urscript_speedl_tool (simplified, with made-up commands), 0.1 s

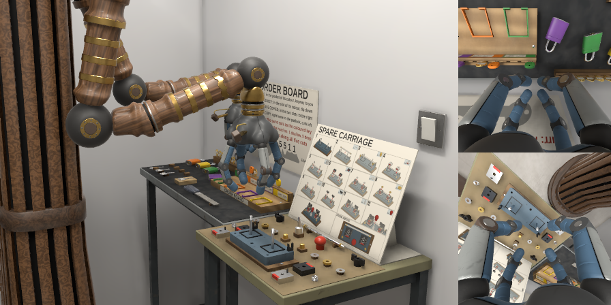R 59 414 1432, 0 100 0, -38 0 92, 78, tips 0 -49 179, 49 0 179, 0 48 179, -48 0 179. L 61 473 2099, 12 99 6, -95 10 30, 24, tips 0 22 179, 22 0 179, 0 -22 178, -22 0 179. Base. Camera 598, 0 23 97, 100 0 0

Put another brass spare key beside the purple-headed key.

right: speedl(in_tool([0.000, 0.000, 0.000, 0.00, 0.00, 0.00]), a=5)
right: rq_move(153)
right: set_thumb([0.000, 0.000, 0.000])
right: set_index([0.000, 0.000, 0.000])
right: set_middle([0.000, 0.000, 0.000])
right: set_ring([0.000, 0.000, 0.000])
left: speedl(in_tool([-0.192, 0.122, 0.060, 0.09, -0.08, -0.02]), a=5)
left: rq_move(224)
left: set_thumb([0.000, 0.000, 0.000])
left: set_index([0.000, 0.000, 0.000])
left: set_middle([0.000, 0.000, 0.000])
left: set_ring([0.000, 0.000, 0.000])
set_base([0.000, 0.000, 0.00])
